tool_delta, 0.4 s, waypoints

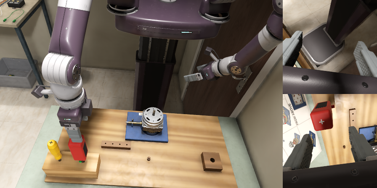R -147 514 325, 2 100 -2, 2 2 100, 66. L 289 600 699, -49 71 51, 72 -1 70, 94. Base. Camera 800, 5 73 68, 100 -7 0

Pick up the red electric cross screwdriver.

R517487517501501505500 L500500500 B500500500
